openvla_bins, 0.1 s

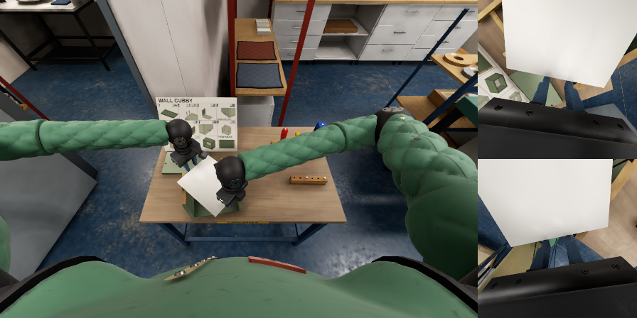R -20 156 694, 1 58 81, 64 -63 44, 30. L -203 30 782, -1 57 82, -65 62 -44, 30. Base. Head 0 54. Camera 856, 0 -57 -82

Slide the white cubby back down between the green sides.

128 129 129 128 128 128 69 128 129 129 128 128 128 68 128 128 128 128 128
